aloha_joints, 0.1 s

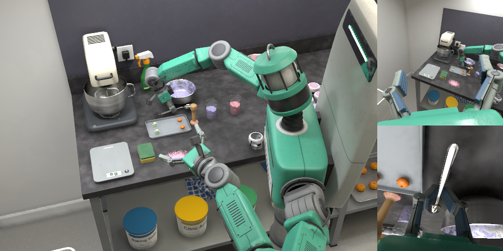R joints 104 52 48 63 107 89 -14, 504 -601 31, -36 -13 -92, 31 -95 1, 8. L joints 146 70 67 140 66 18 79, 396 144 466, 59 -80 -7, -73 -58 35, 116. Torso joints 362. Base. Camera 273 1131 1322, 7 -78 -63, -100 -6 -4
[2.546, 1.215, 1.169, 2.452, 1.146, 0.311, 1.385, 1.00, 1.814, 0.902, 0.838, 1.092, 1.871, 1.554, -0.243, 0.07, 0.362, 0.000, 0.000, 0.000]

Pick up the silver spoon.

[2.546, 1.216, 1.169, 2.452, 1.147, 0.311, 1.385, 1.00, 1.884, 0.905, 0.840, 1.146, 1.875, 1.612, -0.203, 0.00, 0.362, 0.000, 0.000, 0.000]
